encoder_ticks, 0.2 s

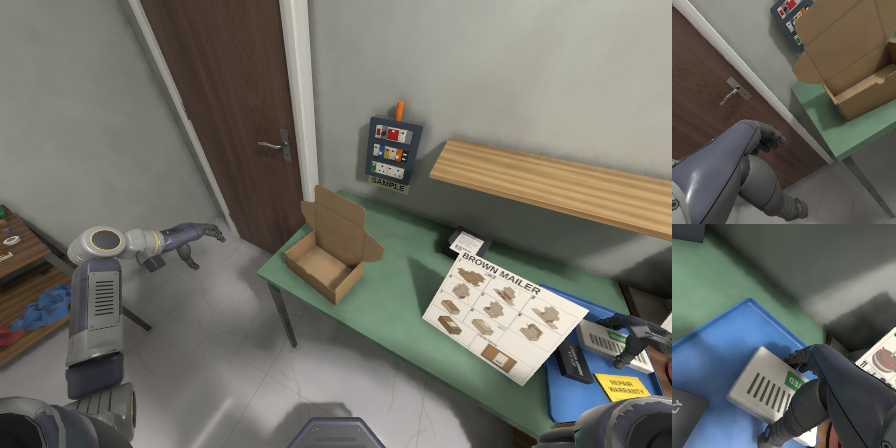R joints 95 76 -110 43 119 -34 -39, 337 -738 25, 0 0 -100, 89 -46 0, 96, tips 15 -11 123, 21 105 125, 4 105 125, -13 106 121, -28 104 103. L joints 62 42 -37 83 64 -80 -44, 538 371 164, 21 -13 -97, -84 48 -25, 85, tips 15 3 124, 21 -96 126, 4 -96 126, -12 -98 122, -27 -95 107. Torso joints 581. Base. Head 0 43. Camera 115 -1 668, 73 0 -68, 0 -100 0
3125,2913,796,2539,3404,1666,1604,96,15,-11,123,21,105,125,4,105,125,-13,106,121,-28,104,103,2757,2525,1627,2997,2781,1133,1543,85,15,3,124,21,-96,126,4,-96,126,-12,-98,122,-27,-95,107,581,0,0,2048,2047,2536

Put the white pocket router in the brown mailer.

3124,2912,797,2535,3405,1664,1602,80,15,4,124,21,92,126,4,92,125,-13,93,121,-27,96,107,2757,2525,1627,2997,2781,1133,1543,85,15,3,124,21,-97,126,4,-97,126,-12,-98,122,-28,-97,106,581,0,0,2048,2047,2536
